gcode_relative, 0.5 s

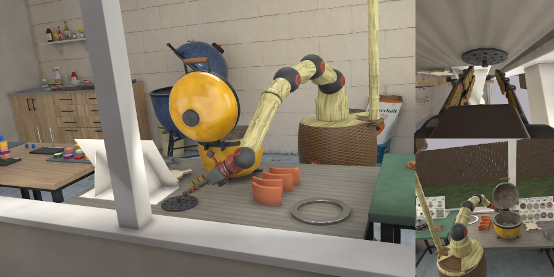R 897 -96 67, 36 -79 -50, 91 41 0, 54. Base. Camera 1833 1170 671, -62 -74 -25, -75 66 -11

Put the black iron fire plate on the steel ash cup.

G91 G1 X19.9 Y-39.0 Z-25.9
